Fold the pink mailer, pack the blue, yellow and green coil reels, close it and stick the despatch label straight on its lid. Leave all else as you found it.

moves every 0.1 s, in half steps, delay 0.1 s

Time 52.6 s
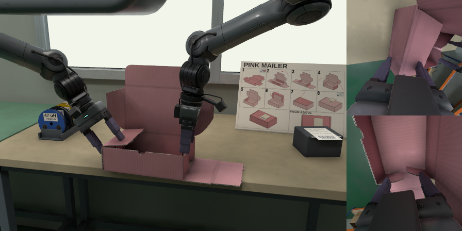C517 R512591470491600502519500598079e574488434 L457595475547588491586452483064e364503459

L479558498516500570500
R501522486 L477550498514500563490
R500516489 L480532496508500540478
R499510491 L478512500502500516466
R497508492
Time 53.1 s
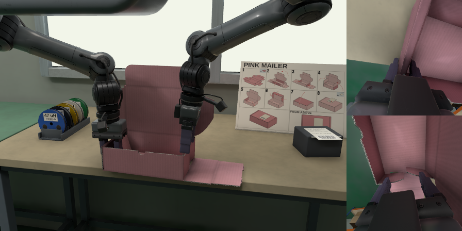C517 R513591470492600502520500598079e574488434 L455606476503600501598498480031e385505467

R498510493
L488512498499496508500
hold
hold
L499500497500500500500
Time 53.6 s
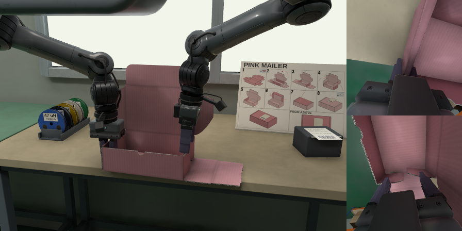C517 R512590470492600502519500598080e574488434 L453605477501600501598499479017e385505467

hold
hold
hold
L501500498500500500500
hold
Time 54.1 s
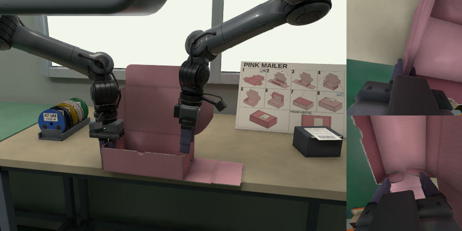C517 R512590470492600502519499598080e574488434 L452605476501600502598500478013e385505467

hold
hold
hold
L501500498500500500500
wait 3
L501502498498496499510
L501506498497492501500
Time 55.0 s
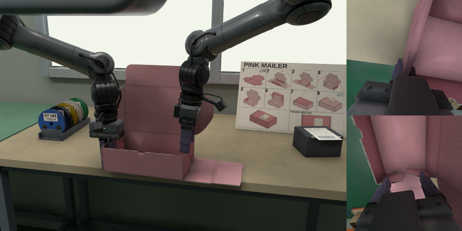C517 R512590470492600502519499598080e574488434 L452605476500600502597500476013e385505467

L501510498497490501500
hold
L497502497497496501500
hold
hold
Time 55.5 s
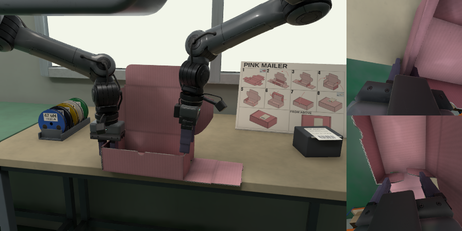C517 R512590470492600502519499598080e574488434 L452607476499600500598501481023e386506467

L498502499500500500477
hold
hold
hold
hold
hold
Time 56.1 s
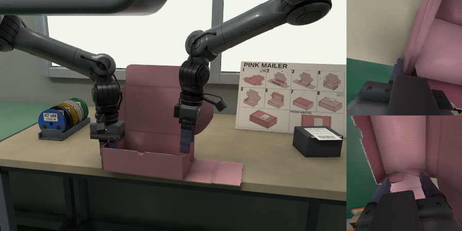C517 R512590470492600502519500598080e574488434 L452607476499600500598501481014e386506467

L501500498500500500495
L501500498500498500500
L501500498500498500495
L501504498
L499510497
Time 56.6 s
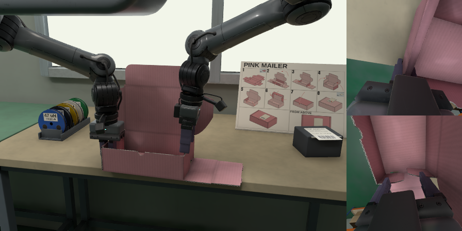C517 R512590470492600502519500598080e574488434 L452607476499600500598501480014e386506467

L497516497
L498522495
L496526494500496500500
L495530492
L495530492
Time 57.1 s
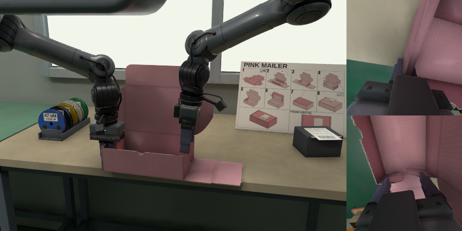C517 R512590470492600502519500598080e574488434 L452607476500600501598500480015e386506466

L495528492497496501504
L495524492497496501492
hold
hold
hold
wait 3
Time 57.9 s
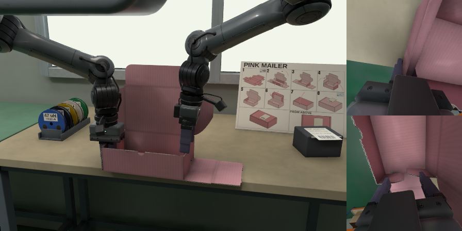C517 R512590470492600502519499598079e574488434 L452608476500600501598500480014e386507466

L493524491499498502504
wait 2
R505480491499506502497 L494518493499498502490
R511454487499516508477 L496512494
R529462481501538520500 L499506497
R547490473502558529460 L499502497
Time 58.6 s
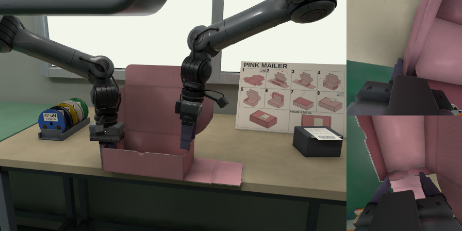C517 R514584469487599503528501596078e582486427 L452608476501600500598499480014e386507466

R555504468500568532466 L499498497
R555504470501568535464e573496383
R553504473501564535500 L498498495
R555510470500562534486 L498500484
R563530460494556536500 L495500479500502500500
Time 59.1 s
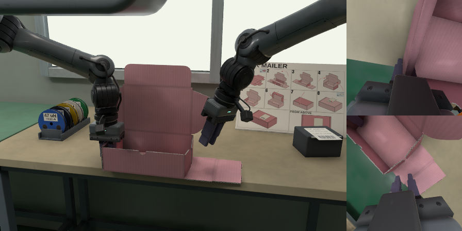C517 R529585461464591519576517562014e601486397 L452607475500600500598500481013e386507466

R575552450490548541495 L494502483
R583562446492546544500 L495504490
R584562445492546544494 L499506497
R576560448491542539500 L500506500
R562558456493534534500
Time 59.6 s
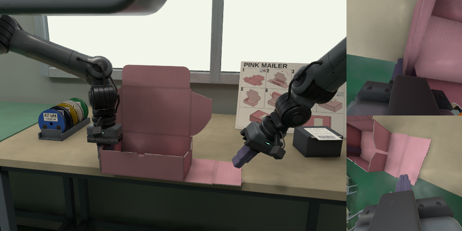C517 R550599447443576532582553521000e604488377 L451608472500600500598500480013e384507465

R532566472495520524500
R501574486499506513500
R472556500502500507500e477546525
R460528504
R460494508
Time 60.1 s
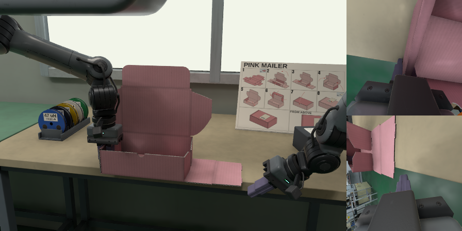C517 R552614442435566538574566510000e599499380 L451608472500600500598500480013e384508465

R464472505
R476452506
R477438510499500502515
R484434526496500500500
R486436542493498502540
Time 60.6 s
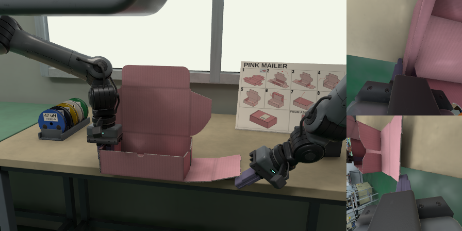C517 R545605444436567538574566509000e602493377 L451608472500600500598500480013e384508465

R485442556488498504540
R479448560483500504540
R465452553477500504540 L501504498499504502500
R452456541474500505530
R433464530474500507500e487504555
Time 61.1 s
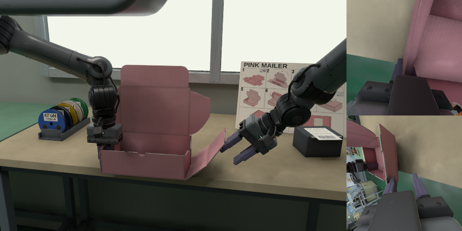C517 R539590457434570528573569500052e603489384 L451608472500600500598500482013e384508465

R419470520476500506500
R417482515481500504500
R420498514486500503500
R428516515494500500500
R437532512497500492494
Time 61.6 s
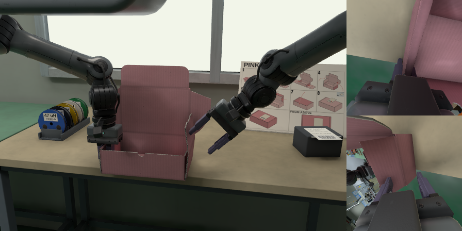C517 R517584463431571514570570486067e596495399 L451608472500600500598500481013e384507465

R454548508493500474500
R471562504488500453480e455518573
R489568500486500437500e439514590
R508566497485500428483e421516598
R515562495485500428500e404520598
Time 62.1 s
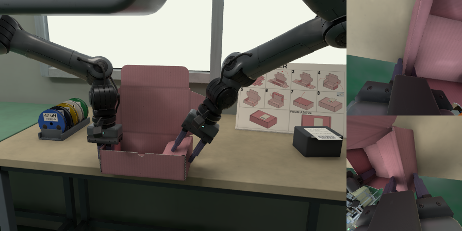C517 R508597464457590508588544482048e586499413 L451608472500600500598500481013e384507465

R518552492487498435478e398520587
R520530493490500460500
R522518493496500483490
R520516493497502490490
R520518493497502490490
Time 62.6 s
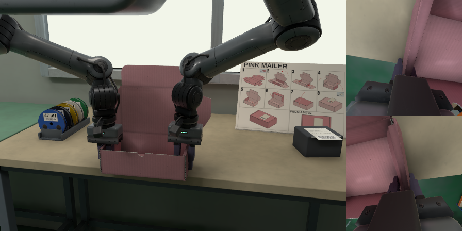C517 R510605464496600501598504481029e569502429 L451608472500600500598500481013e385508465

hold
hold
hold
hold
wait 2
R518512492
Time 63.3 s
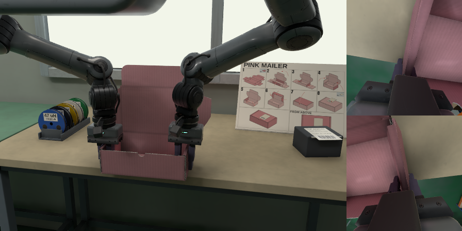C517 R510605464496600501598504481027e570502429 L451608472500600500598500481013e385508465

R518506492
R517502494
R515498495497502492490
R510498495496502494490
R508500497498500495490
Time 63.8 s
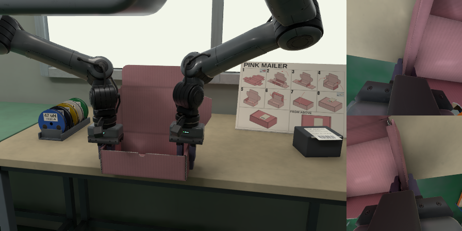C517 R512604464498600501598502481023e570501429 L452608472500600500598500480013e385508465

R507500498498500495490
R507500498498500495490
R507502498499502497490
R504502500499502497491
R503502499499500497492
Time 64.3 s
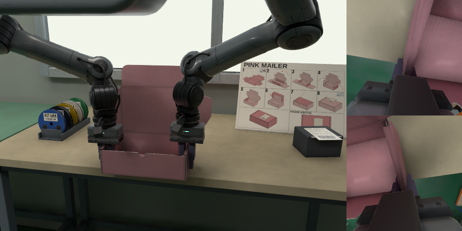C517 R512604464499600500598501480016e570501429 L452608472500600500598500480013e385508465

R503502499499500497492
R503500499499502497492
hold
hold
hold
hold
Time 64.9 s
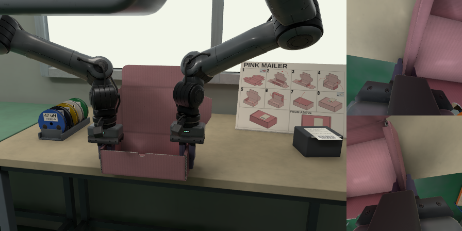C517 R512604463499600500598501481014e570501429 L452608472500600500598500480013e385508465

R500502500
R501506498
R501512498
R501516496
R501522496
R502528494
R502534494
R503538493
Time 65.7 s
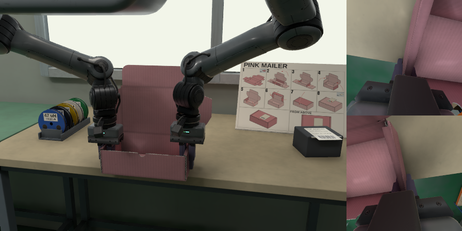C517 R513604464500600501598501481015e569502429 L452608472500600500598500480013e385507465

R501542492
R502542490
R500540489
R500534489498500499504
hold
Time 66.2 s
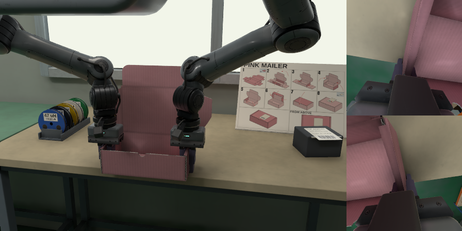C517 R513607464500600501598500481014e568503429 L452608472500600500598500480013e385508465

hold
hold
hold
hold
hold
R499518491498502499490 L498500506499502502510
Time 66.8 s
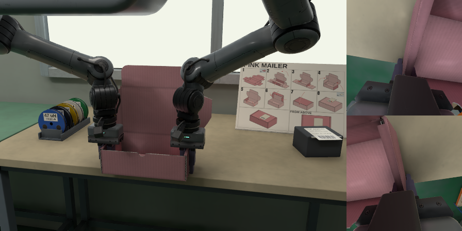C517 R513608464500600501598500481013e568503429 L452608472500600500598500480013e385508465

R498512493 L499498513499502502521
R498508495 L500494517
R499502497 L501492520
L503494514500498500500
R499500497 L501492503
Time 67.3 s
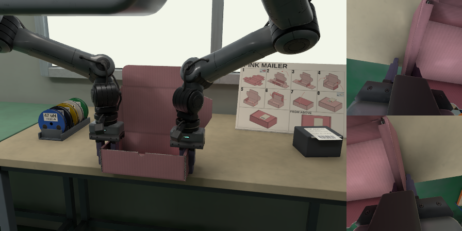C517 R513608464500600500598500479013e568504429 L452607476500600500598500480034e386507466

L501452498e492476514
L500410500e487458523
R500498500 L494396504500504500500e485442528
R501496503 L486404503499512502500e484422537
R505496521e495490513 L463418507499530502500e472406534
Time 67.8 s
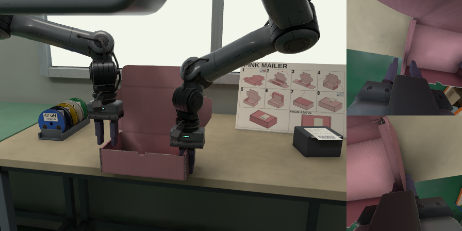C517 R513607464500600500598500480013e568503429 L451586476500600501597500476034e382494472

R507498542 L441432514499548502500e451404522
R508500550 L423436517499560502500e435404507
R509500549 L414436516498568499500e424414490
R511500549 L414438518498570499500
R510500547 L415444521499568502500
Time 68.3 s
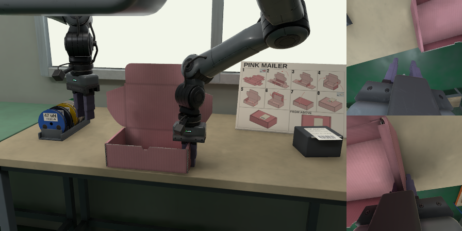C517 R515607475501600499598499480013e564501433 L433569480500600501574500432034e368473474

R506500528 L416462523499568502500
R503500510502500501500 L417480526500568500500
L414490529500568500500
L413492531500570500500
L414492533500570500500
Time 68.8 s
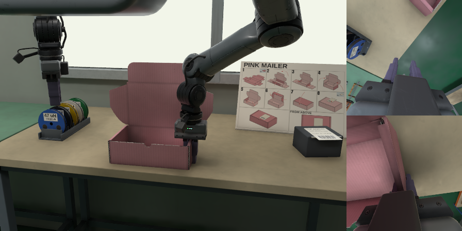C517 R516607480501600500598499480013e561501435 L407561487501600500511500401034e345464459

L417494530501566503500e459482461
L448496518501542503500
hold
L502500501500502500500
L502500501
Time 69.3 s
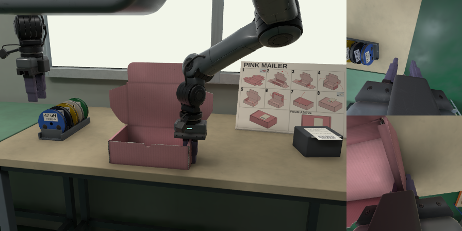C517 R516607480501600500598499480013e561500435 L396560491500600500480500402034e340461454

hold
hold
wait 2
R499500504 L501500503
hold
R499498502
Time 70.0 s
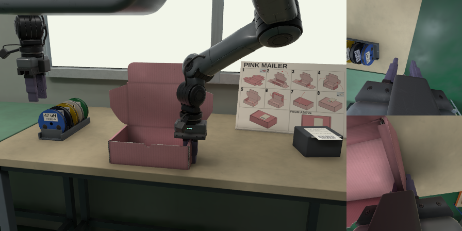C517 R516607480501600500598499480013e561501436 L396560492500600500480500402034e340461454

hold
hold
B503501500
B513505500
B526511500
B539517500
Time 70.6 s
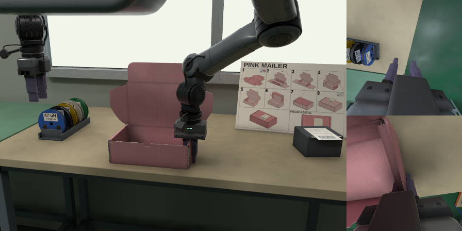C517 R515607483500600500598500480013e560500441 L396560495500600500480500402034e339461460

B548520500
B553522500
B553522500
B550521500
B543518501
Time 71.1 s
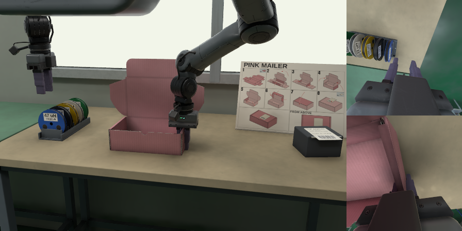C517 R510607513501600500598499480013e555500471 L390560525500600501480501402034e334461490

B533513501
B520508500
hold
hold
R500502496 L499548497 B500500500
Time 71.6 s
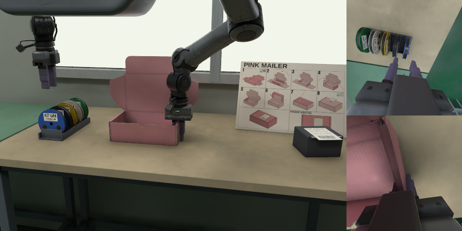C517 R507607527501600500598499480013e553500482 L388560538500600501480501402034e332461500

R501502503 L498590506
R502502507 L497594507500502500500
R500504500 L497578501
L499566497
L500554500
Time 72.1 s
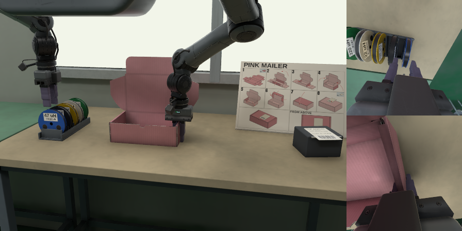C517 R508608527500600500598500480013e553501481 L387578538500600500479500402034e336469504

L499532502e510506508
Le503498503
hold
R500500500498500499510 L501500498500500500474
R500500500498500499504
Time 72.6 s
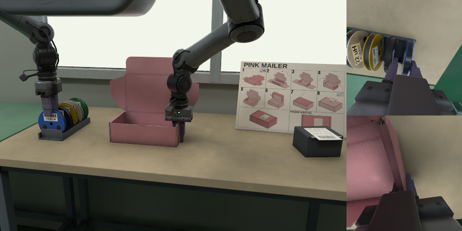C517 R508608526500600500598500480013e553501481 L387586539500600500479500402034e338472505

hold
hold
R500500500
hold
R501500503500500500517
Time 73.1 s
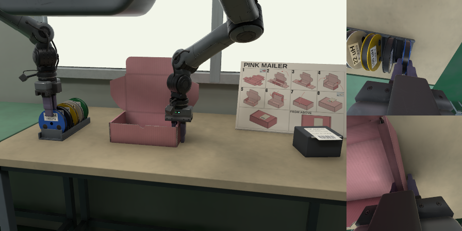C517 R507608526500600500598500480017e552501482 L387586538500600499479499402015e338472505

hold
R500498500
hold
hold
hold
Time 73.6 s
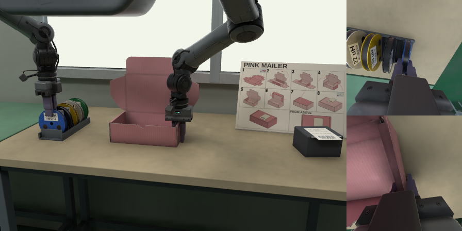C517 R508608526500600500598500480024e552501482 L387586538500600499479499402014e338472505

hold
hold
R499446502 L502444507
R501392503500498500500 L502390507
R508376507503484499500e545438507 L502368507
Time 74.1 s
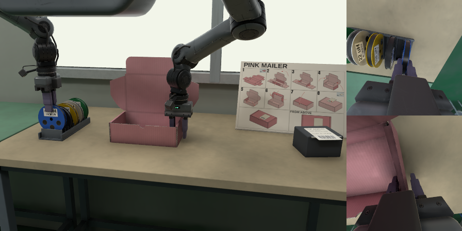C517 R507596526500600500598500481034e557496482 L387574539500600500479500402015e335467503

R513388501502468501500e542428508 L502378501500496500500
R520406497501448503500e542412508 L513412499495488496500
R526420499503430503500e540416501 L529448503491476490500
R530426501503424503500e541434488 L556482511485456483500
R529428498505422504500e539444483 L575504512480440479500
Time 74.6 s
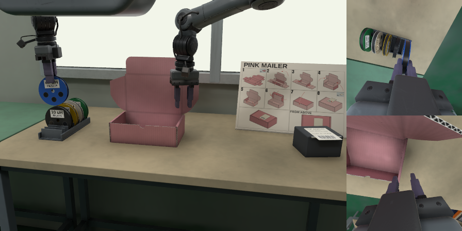C517 R512573527497600503597502525034e566479483 L392554539506600497493497400015e332460501

R528430500505422504500 L587512514479432477500
R526430499505424504500 L588512517478430474500
R524432499503426503500 L585512518478430474500e516524513
R524438505503430503500 L588512517480432475500e513524510
R522454532504442501500e498448506 L601514509479440477500e522530515
